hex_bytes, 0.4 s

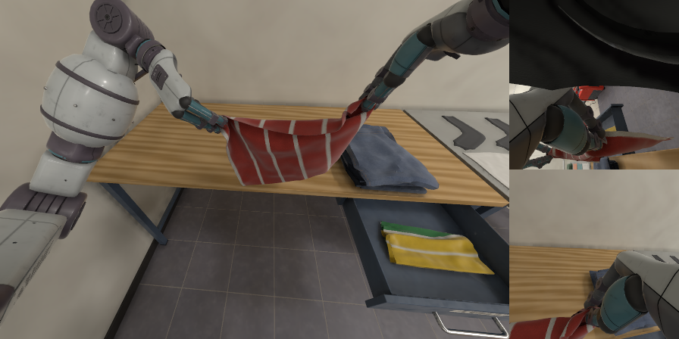R 244 146 357, -28 93 22, 52 -4 85, 0, tips 19 43 154, 31 60 154, 6 64 156. L -95 219 386, 67 71 23, -32 0 95, 0, tips 21 -51 154, 35 -63 155, 5 -63 155. Base. Head 5 45. Camera 1328, 0 71 71, 100 0 0

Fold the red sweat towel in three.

7AC7EB8888357ED7E2FFF8008008008008008008008008008207F57B682384B805FFF800800800800800800800800800800800800800800
